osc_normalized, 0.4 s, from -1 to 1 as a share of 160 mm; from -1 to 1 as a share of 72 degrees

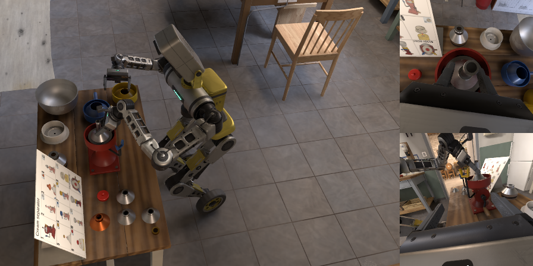R 312 -287 221, 41 91 -7, 91 -41 5, 110. L 499 -49 235, 56 -30 -77, -48 -88 -1, 52. Base. Camera 802 1161 1643, -39 -53 -76, -86 50 9

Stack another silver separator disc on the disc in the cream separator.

[0.000, 0.000, 0.000, 0.000, 0.000, 0.000, -1.00, -0.069, 0.041, 0.147, 0.000, 0.000, 0.000, 0.05, 0.000, 0.000, 0.000]
